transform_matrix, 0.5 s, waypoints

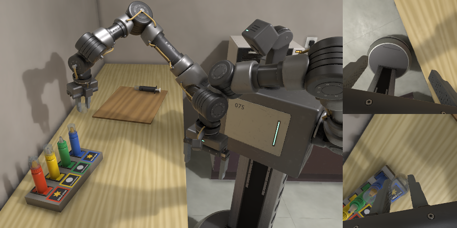R 390 -624 220, -2 -22 -97, -100 6 1, 29. L 385 -45 213, 0 0 -100, 0 -100 0, 110. Base. Camera 938 256 742, -69 -53 -49, -62 79 1
right matrix: -0.062 -0.998 -0.022 0.390 -0.973 0.065 -0.221 -0.624 0.222 0.008 -0.975 0.220; gripper: 0.029
left matrix: 1.000 0.000 0.000 0.385 0.000 -1.000 0.001 -0.045 0.000 -0.001 -1.000 0.213; gripper: 0.110
base: 0.000 0.000 0.000

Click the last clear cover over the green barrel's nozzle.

right matrix: 0.186 -0.982 0.039 0.505 -0.958 -0.190 -0.216 -0.586 0.219 0.003 -0.976 0.222; gripper: 0.000
left matrix: 1.000 0.000 0.000 0.384 0.000 -1.000 0.000 -0.045 0.000 0.000 -1.000 0.213
